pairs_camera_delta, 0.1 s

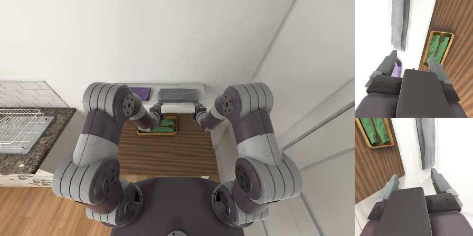R 109 -39 786, -15 -28 95, 0 -96 -29, 86. L -102 -36 784, 15 -27 95, -1 96 28, 85. Base. Head 0 52. Camera 1019, 0 -61 -79

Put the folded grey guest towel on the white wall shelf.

R: position x=+0 y=+20 z=-3 rotation rx=-1.1 ry=+0.0 rz=+0.0 grip=+6 | L: position x=+0 y=+21 z=-2 rotation rx=-1.1 ry=+0.0 rz=+0.0 grip=+6 | base forward=+0 left=+0 turn_left=+0.0
